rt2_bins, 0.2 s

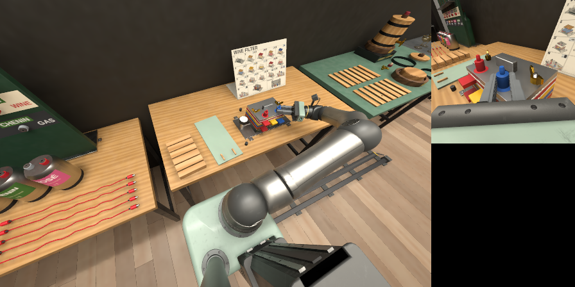R 398 -442 123, 64 76 -13, 76 -65 0, 21. Base. Camera -3 120 676, 51 -23 -83, -41 -91 0

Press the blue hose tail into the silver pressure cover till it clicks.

0 128 128 130 128 128 128 255 128 128 128
